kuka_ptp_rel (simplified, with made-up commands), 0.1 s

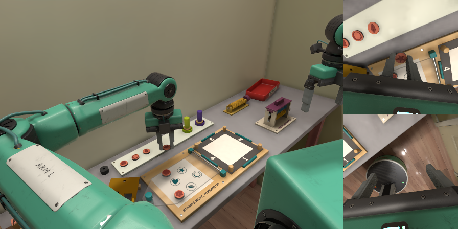R joints 105 61 -87 122 -75 100 -117, 465 -274 178, 0 0 -100, 0 -100 0, 110. L joints 94 43 -93 105 92 -89 53, 570 192 65, 1 1 -100, -15 -99 -1, 24. Torso joints 503. Camera 2 282 518, 84 -17 -51, -24 -97 -7

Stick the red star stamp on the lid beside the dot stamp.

R: PTP_REL {A1 0.42, A2 -0.12, A3 0.22, A4 -0.23, A5 0.47, A6 0.41, A7 -0.01}
L: PTP_REL {A1 0.46, A2 0.43, A3 0.10, A4 3.31, A5 0.45, A6 -0.15, A7 4.43}
L: GRIP(21.8)
SET_torso({t1 -4.5})
